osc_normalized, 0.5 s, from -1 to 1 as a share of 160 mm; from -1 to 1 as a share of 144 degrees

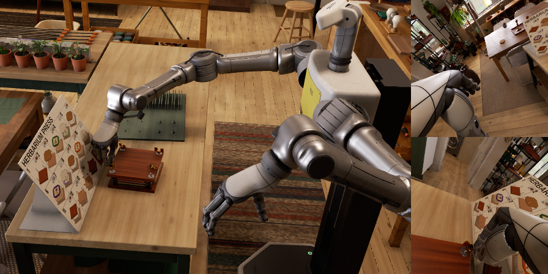R 792 35 105, 0 1 -100, 49 87 0, 0, tips 17 41 134, 18 56 135, 7 48 68, -11 47 60. L 403 615 408, 0 -1 -100, -97 -26 0, 104, tips 9 10 133, 25 -112 135, 6 -113 135, -11 -113 131. Base. Camera 507 1358 1107, -3 -83 -55, -100 0 6

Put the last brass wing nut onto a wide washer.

[0.003, 0.003, -0.043, 0.000, 0.000, 0.000, 1.00, 0.000, -0.001, -0.006, 0.000, 0.000, 0.000, 0.000, 0.000, 0.000, 0.000, 0.000, 0.000, 0.000, 0.000, 0.000, 0.000, 0.000, 0.000, -1.00, 0.000, 0.000, 0.000, 0.000, 0.000, 0.000, 0.000, 0.000, 0.000, 0.000, 0.000, 0.000, 0.000, 0.000, 0.000]
